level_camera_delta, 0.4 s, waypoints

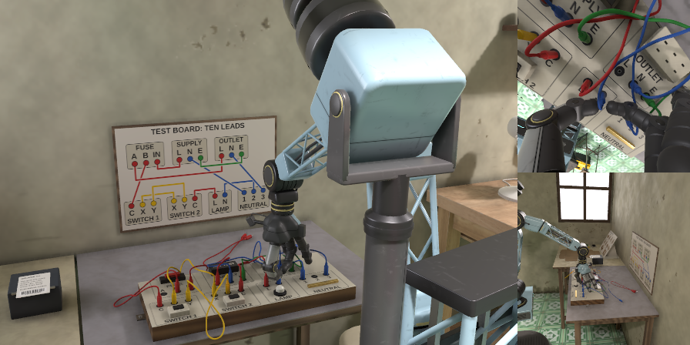R 58 633 1233, -1 100 -2, 49 2 87, 9, tips 0 -19 158, 30 116 164, 0 14 159, -30 114 166. Camera 1519, 0 27 96, 100 0 0

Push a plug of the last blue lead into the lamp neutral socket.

R500500500500500500512t500496501i500509493m500507501r500511491
